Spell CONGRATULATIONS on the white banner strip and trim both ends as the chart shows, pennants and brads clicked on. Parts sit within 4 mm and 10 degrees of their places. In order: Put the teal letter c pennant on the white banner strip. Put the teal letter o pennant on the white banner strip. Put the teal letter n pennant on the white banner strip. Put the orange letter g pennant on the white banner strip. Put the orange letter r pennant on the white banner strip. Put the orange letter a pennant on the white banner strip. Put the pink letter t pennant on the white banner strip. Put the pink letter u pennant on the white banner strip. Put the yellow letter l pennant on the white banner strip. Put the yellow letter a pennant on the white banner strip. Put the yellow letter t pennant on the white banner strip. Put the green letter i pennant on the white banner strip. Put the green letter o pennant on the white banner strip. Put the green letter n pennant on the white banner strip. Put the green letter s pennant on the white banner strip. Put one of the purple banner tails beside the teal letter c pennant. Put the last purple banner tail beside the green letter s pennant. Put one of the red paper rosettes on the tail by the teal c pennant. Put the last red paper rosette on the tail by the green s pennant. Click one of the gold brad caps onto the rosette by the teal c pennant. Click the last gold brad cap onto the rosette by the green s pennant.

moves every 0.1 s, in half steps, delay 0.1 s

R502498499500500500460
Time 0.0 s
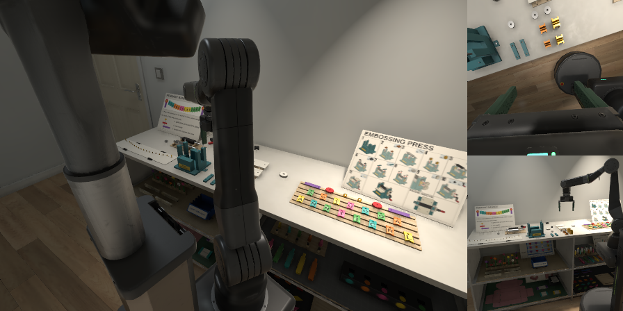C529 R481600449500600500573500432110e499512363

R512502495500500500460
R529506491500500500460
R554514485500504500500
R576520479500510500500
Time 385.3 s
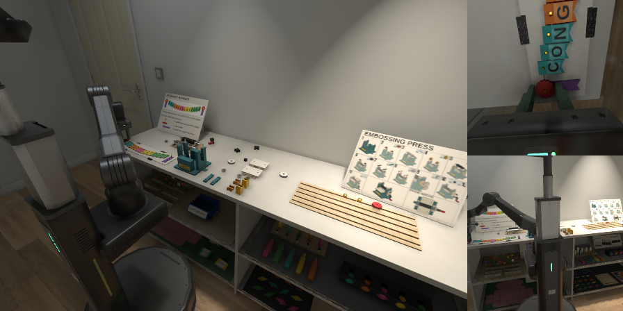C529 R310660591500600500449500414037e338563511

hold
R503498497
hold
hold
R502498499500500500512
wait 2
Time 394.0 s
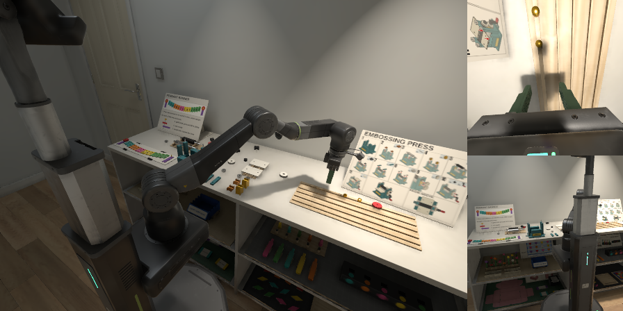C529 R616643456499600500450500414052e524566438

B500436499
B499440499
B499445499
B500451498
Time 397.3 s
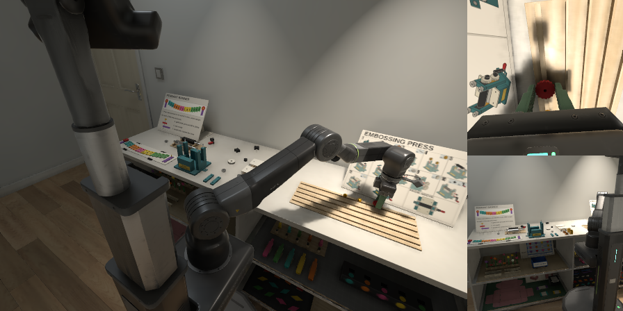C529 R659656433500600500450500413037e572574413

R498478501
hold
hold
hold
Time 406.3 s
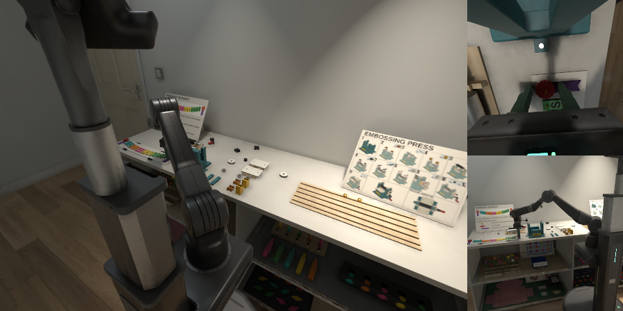C529 R406660535500600500450500414049e434563455

R510430494
R517410492
R528398487
R535396485500500500481
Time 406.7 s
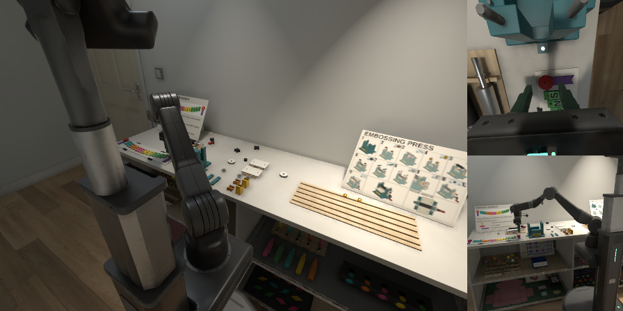C529 R408647534500600500450500414049e436556452

R542398482
R549404480
R565424474
R582448466
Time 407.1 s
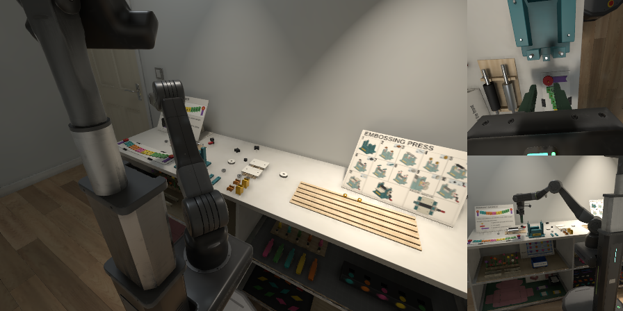C529 R417625531500600500450500414030e444544445

R595474461
R602492459
R605498458
R603498457
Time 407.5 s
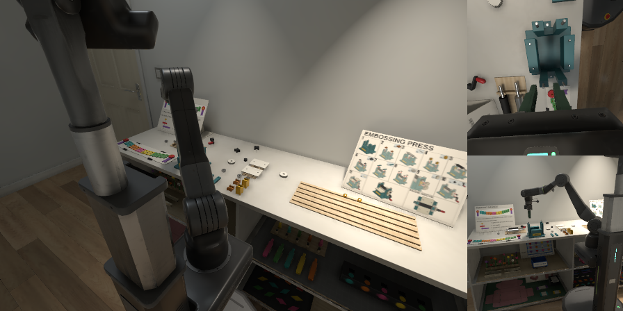C529 R437618523500600500450500414030e455532436

R602498459
R602498459
R605500458
R603502457
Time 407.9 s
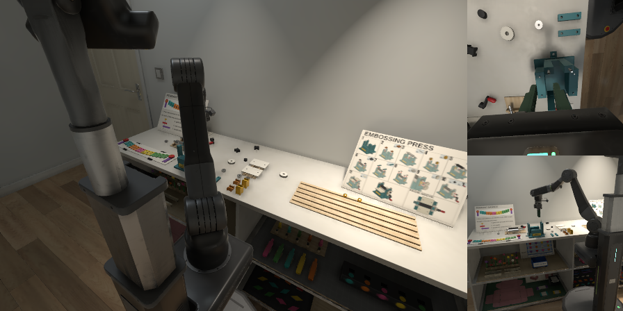C529 R459618515500600500450500414030e466525429

R602506459
R602510459
R602516459
R603518457
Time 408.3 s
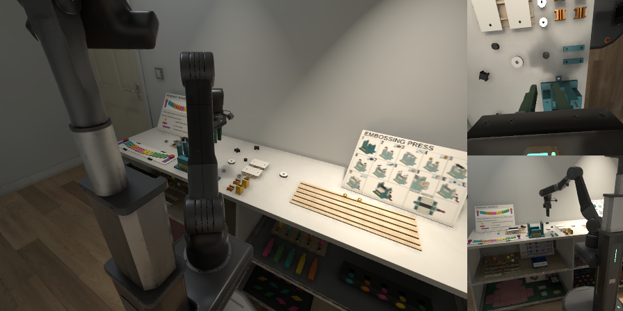C529 R482620506500600500450500413030e475521423

R602518459
R602518459
R600518459
R600518459
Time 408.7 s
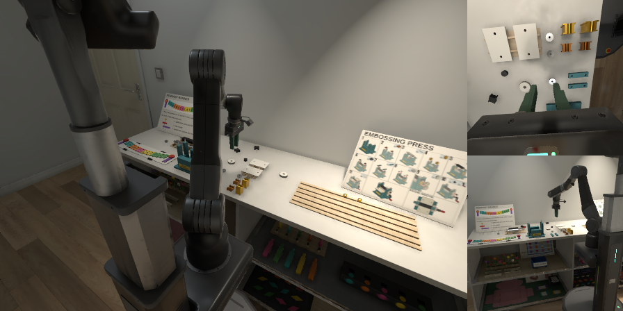C529 R504624497499600500450500414030e483519420

R602518459
R602520459
R600518459
R600518459
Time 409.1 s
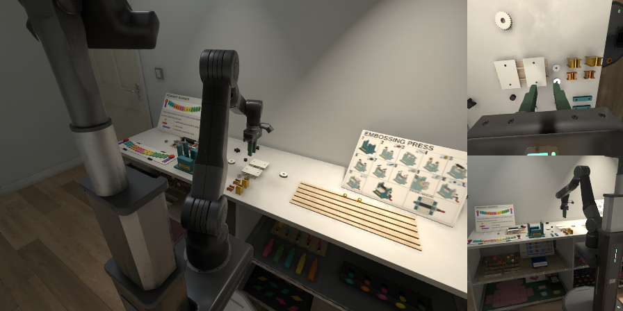C529 R526629489499600500450500414030e492520419

R600518459
R602518461
R600518461
R600518459
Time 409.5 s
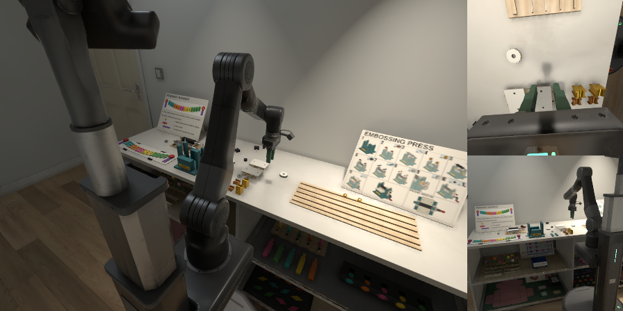C529 R549633480499600500450500413030e502522420

R600518459
R600518459
R600520461
R600518461
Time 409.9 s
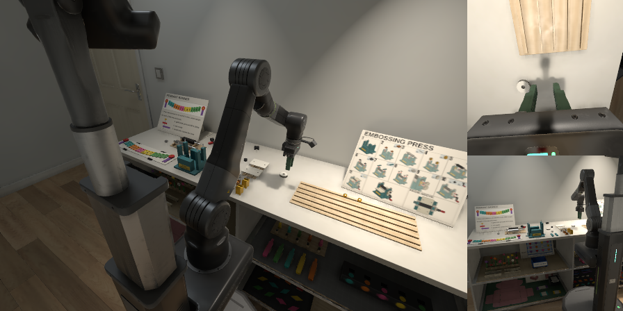C529 R571638471499600500450500413030e514526421

R600518461
R600518459
R600520459
R598518460
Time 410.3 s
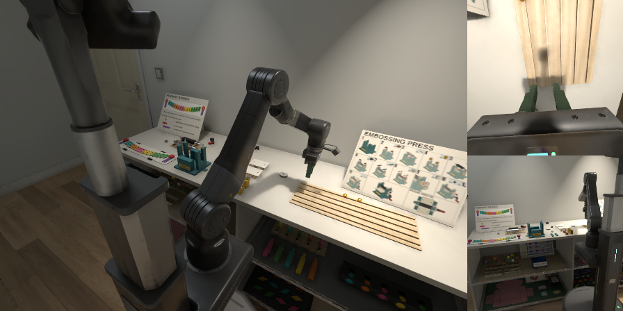C529 R593642463499600500450500413030e528532421

R598518460
R597518462
R595518463
R588516466
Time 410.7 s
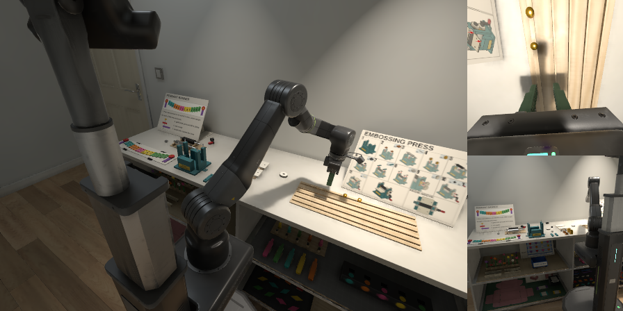C529 R615646454499600500450500414030e542542421

R569512473
R546508483
R520502493
hold
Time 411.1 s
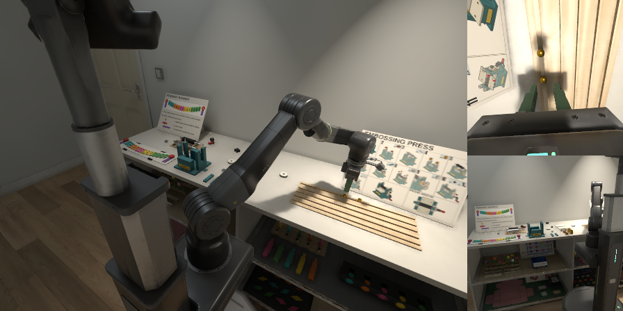C529 R631650448499600500450500414030e553551419

R498498499
hold
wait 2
R496498501
R494498500
